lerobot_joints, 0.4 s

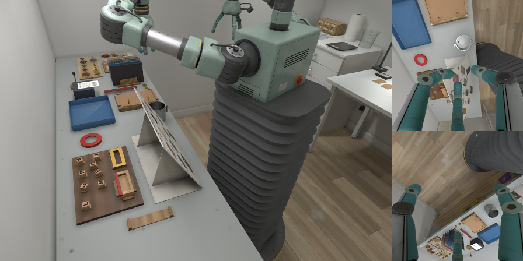R joints 106 43 -75 114 -120 137 115, 409 -194 1214, 0 0 -100, 0 100 0, 142, tips 0 -82 147, 71 41 147, -71 41 147. L joints 111 45 -92 97 -118 126 -80, 492 249 1192, 0 0 -100, 0 -100 0, 33, tips 0 38 147, 16 -9 147, -16 -9 147. Torso joints 447. Base. Camera -451 821 1591, 58 -55 -61, -67 -74 4
{"right_j1.pos": 105.9, "right_j2.pos": 42.5, "right_j3.pos": -75.4, "right_j4.pos": 114.3, "right_j5.pos": -120.1, "right_j6.pos": 137.3, "right_j7.pos": 114.7, "right_grip.pos": 100, "right_thumb_x.pos": 0.0, "right_thumb_y.pos": -81.8, "right_thumb_z.pos": 146.7, "right_index_x.pos": 70.7, "right_index_y.pos": 40.8, "right_index_z.pos": 146.7, "right_middle_x.pos": -70.7, "right_middle_y.pos": 40.8, "right_middle_z.pos": 146.7, "left_j1.pos": 110.7, "left_j2.pos": 44.6, "left_j3.pos": -91.6, "left_j4.pos": 97.2, "left_j5.pos": -118.0, "left_j6.pos": 125.6, "left_j7.pos": -80.3, "left_grip.pos": 23, "left_thumb_x.pos": 0.0, "left_thumb_y.pos": 37.7, "left_thumb_z.pos": 146.7, "left_index_x.pos": 15.5, "left_index_y.pos": -8.7, "left_index_z.pos": 146.7, "left_middle_x.pos": -15.5, "left_middle_y.pos": -8.7, "left_middle_z.pos": 146.7, "t1.pos": 446.7, "forward.pos": 0.0, "left.pos": 0.0, "turn_left.pos": 0.0}

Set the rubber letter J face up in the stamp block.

{"right_j1.pos": 105.9, "right_j2.pos": 42.5, "right_j3.pos": -75.3, "right_j4.pos": 114.4, "right_j5.pos": -120.1, "right_j6.pos": 137.3, "right_j7.pos": 114.8, "right_grip.pos": 100, "right_thumb_x.pos": 0.0, "right_thumb_y.pos": -81.8, "right_thumb_z.pos": 146.7, "right_index_x.pos": 70.7, "right_index_y.pos": 40.8, "right_index_z.pos": 146.8, "right_middle_x.pos": -70.7, "right_middle_y.pos": 40.8, "right_middle_z.pos": 146.8, "left_j1.pos": 111.6, "left_j2.pos": 52.2, "left_j3.pos": -92.8, "left_j4.pos": 102.0, "left_j5.pos": -118.6, "left_j6.pos": 126.1, "left_j7.pos": -80.4, "left_grip.pos": 23, "left_thumb_x.pos": 0.0, "left_thumb_y.pos": 38.1, "left_thumb_z.pos": 147.0, "left_index_x.pos": 15.2, "left_index_y.pos": -9.0, "left_index_z.pos": 147.1, "left_middle_x.pos": -15.2, "left_middle_y.pos": -9.0, "left_middle_z.pos": 147.1, "t1.pos": 446.7, "forward.pos": -0.2, "left.pos": 0.1, "turn_left.pos": 0.0}
